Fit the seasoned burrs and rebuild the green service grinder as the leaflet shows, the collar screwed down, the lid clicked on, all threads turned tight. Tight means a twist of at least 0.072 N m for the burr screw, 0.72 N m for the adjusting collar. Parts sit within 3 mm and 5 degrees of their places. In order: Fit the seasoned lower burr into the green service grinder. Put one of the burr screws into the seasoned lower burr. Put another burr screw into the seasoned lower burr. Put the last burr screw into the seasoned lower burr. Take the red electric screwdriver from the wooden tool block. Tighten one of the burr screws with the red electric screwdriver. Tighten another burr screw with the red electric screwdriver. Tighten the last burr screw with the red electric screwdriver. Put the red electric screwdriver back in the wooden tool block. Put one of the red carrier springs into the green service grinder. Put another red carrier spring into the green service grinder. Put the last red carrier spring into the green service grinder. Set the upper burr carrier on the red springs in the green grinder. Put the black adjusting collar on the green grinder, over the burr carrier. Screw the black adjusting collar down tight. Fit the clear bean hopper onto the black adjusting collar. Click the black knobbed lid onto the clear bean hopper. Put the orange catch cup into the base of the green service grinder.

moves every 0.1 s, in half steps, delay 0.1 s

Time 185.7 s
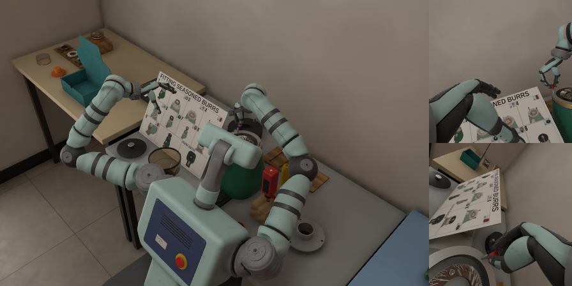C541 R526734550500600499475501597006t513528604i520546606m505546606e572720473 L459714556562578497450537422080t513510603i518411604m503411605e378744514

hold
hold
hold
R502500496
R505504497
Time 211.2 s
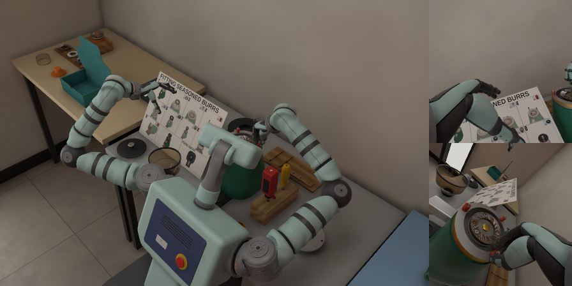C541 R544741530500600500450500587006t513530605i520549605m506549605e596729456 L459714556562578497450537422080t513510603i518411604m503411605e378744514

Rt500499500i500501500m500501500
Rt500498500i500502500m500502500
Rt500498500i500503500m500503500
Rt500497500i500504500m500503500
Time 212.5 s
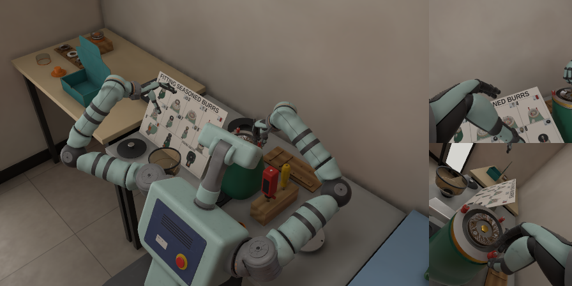C541 R545738530500600500450500587020t512523605i520556605m506556606e595728456 L459714556562578497450537422080t513510603i518411604m503411605e378745514

R498464497
R501478497
hold
hold
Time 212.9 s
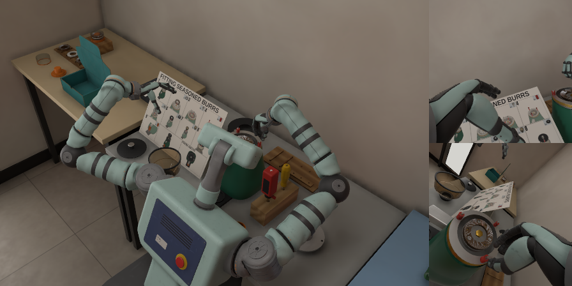C541 R544732530500600500450500587020t512523605i520556605m506556606e593723457 L459714555562578497450537422080t513510603i518411604m503411605e378744514

hold
R500496496
R498484494e495484496 L496486493e496484493
R496466493502500499500e489466490 L495470492502500499500e490464488
R495452492e484452486 L493454490e484446486
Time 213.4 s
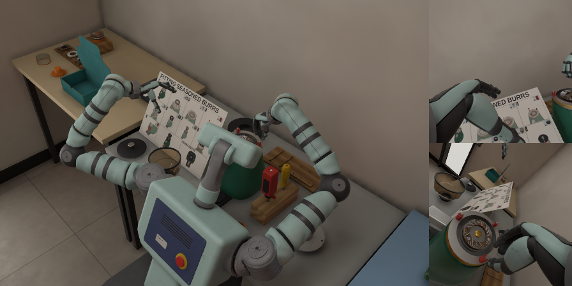C541 R544729529500600501450499587020t512523605i520556605m506556606e592719455 L458711555562578497450537422080t513510603i518411604m503411605e377741512

R495446492e481446486 L495446492e485436491
R500440496e479444490 L498440497500500500500e489432498
R502450499500500500500e481454493 L502450499e492442503
R503462501e484462494 L503460501e492452503
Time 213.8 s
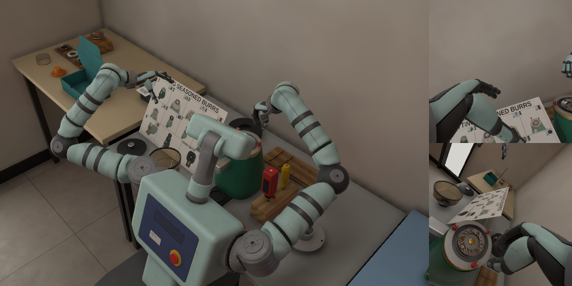C541 R543718528501600501450499587020t512523605i520556605m506556606e589709453 L457701554563578497450538422080t513510603i518411604m503411605e374730510

R502464499e486464492 L502462499e492454503
R501460497e486462492 L501460497e492454505
R501460497e484462493 L501458497e492452505
R503462498e485464495 L503458498e493450507
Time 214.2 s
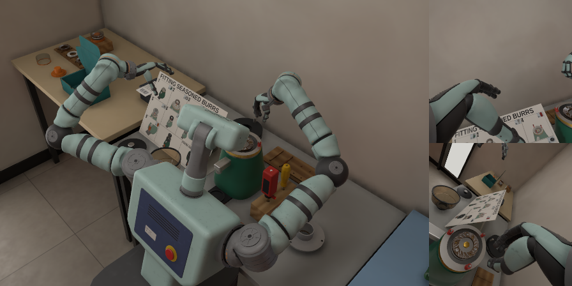C541 R544710529501600501450499587020t512523605i520556605m506556606e585700451 L458692555563578497450538422080t513510603i518411604m503411605e372720510

R504470500e485468495 L504466500e493454507
R506482501498500501500e489476497 L506478501499500503500e495466508
R504496502e494494501 L506492501e499488510
Re498506504
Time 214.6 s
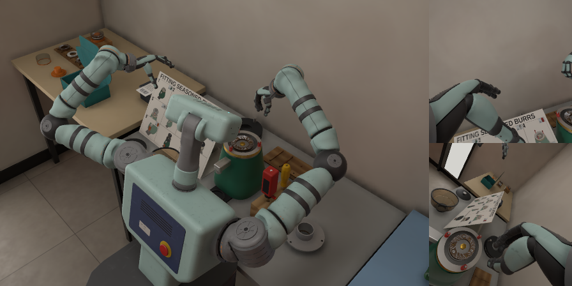C541 R544705529500600500450500587020t512523605i520556605m506556606e582693449 L458687555562578497449537422080t513510603i518411604m503411605e370710511

hold
hold
hold
E497501
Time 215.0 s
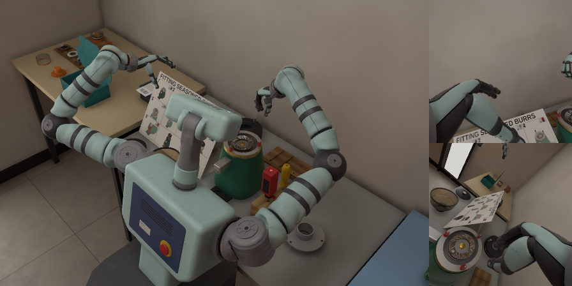C541 R545705530500600500450500587020t512523605i520556605m506556606e582693450 L459687556562579497449537422080t513510603i518411604m503411605e371710512

E481513
E452534
E423555
E407567
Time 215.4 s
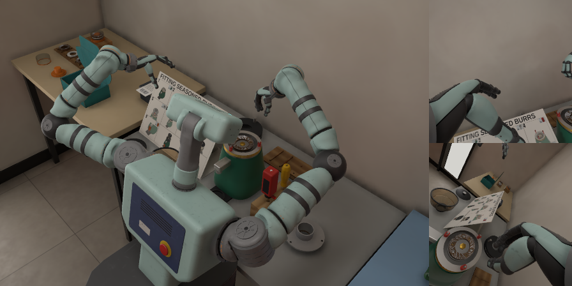C541 R544705530500600500450500587020t512523605i520556605m506556606e582693450 L459687556562579497449537422080t513510603i518411604m503411605e371710512

E414562
E440543
hold
L499496497
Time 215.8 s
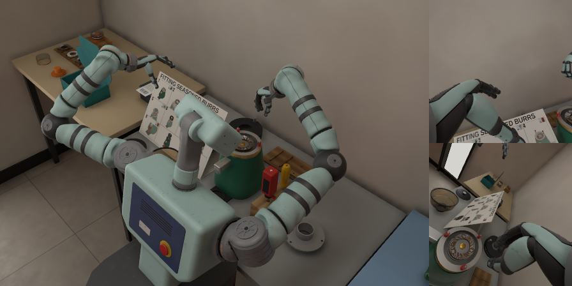C541 R544705530500600500450500587020t512523605i520556605m506556606e582693450 L459687555562579497449537422080t513510603i518411604m503411605e371710512

hold
hold
R500496496
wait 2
Rt500498500i500503501m499501500
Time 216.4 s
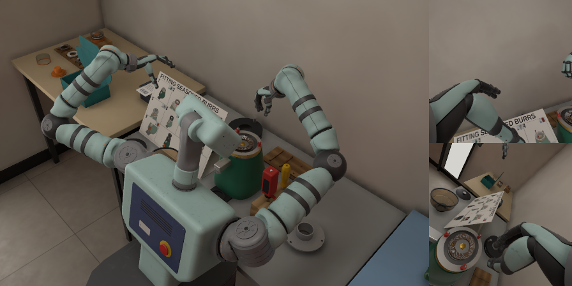C541 R545705530500600500450500587020t512523605i520556605m506556606e582693449 L459687556562579497449537422080t513510603i518411604m503411605e371710512

Rt500489501i500513502m499508501
Rt500477501i499523501m499519502
Rt500473499i498525499m499527500
Rt500477497i498520497m499521500
Ri499511497m499516498
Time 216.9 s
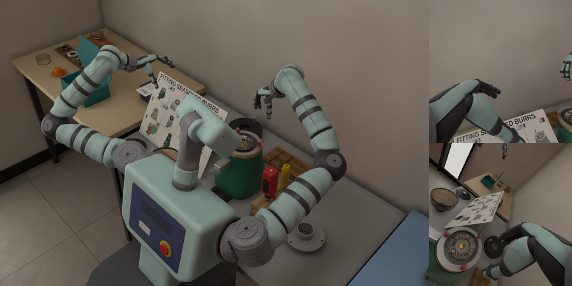C541 R545705530500600500450500587068t512499605i518582607m505579607e582693449 L459687556562579497449537422080t513510603i518411604m503411605e371710512

hold
hold
hold
R515506479498508508500t500504501i500499500m500499500
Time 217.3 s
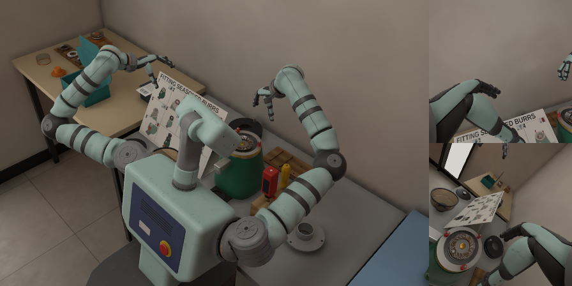C541 R545705530500600500450500587081t512490603i518586605m504589606e582693449 L459687556562579497449537422080t513510603i518411604m503411605e371710512

R529518459497514517500t500509502i500498500
R543532444497514517500t500503501i500501500m500498500
R551544435495514516500t500502501m499500500
R551550431495512516500t500504501i500501500m500499500
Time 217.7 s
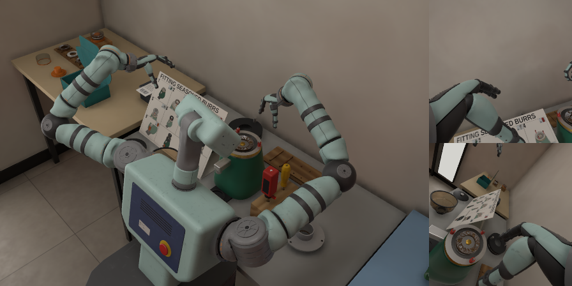C541 R550710523491600499458497591077t512495605i518582606m504588606e590698441 L459687556562579497449537422080t513510603i518411604m503411605e371710512

R549552431495512516500m500499500
R548554433495512516500
R549556431495512516500
R550556430495512516500
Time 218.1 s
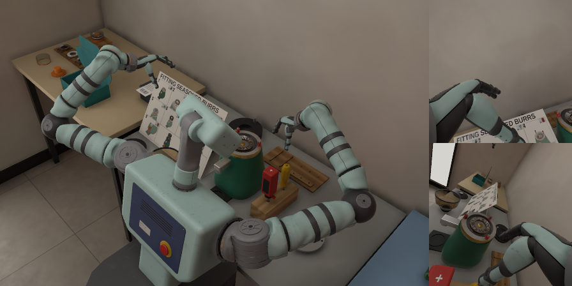C541 R561722508479598497467495594074t512499606i518583606m504588606e600708424 L459687556562579497449537422080t513510603i518411604m503411605e371710512

R549556431496512514500t500494499i500502499m500498500
R548558433494512513500
R547560435493512515500i500503499
R546560436495510516500i500505499
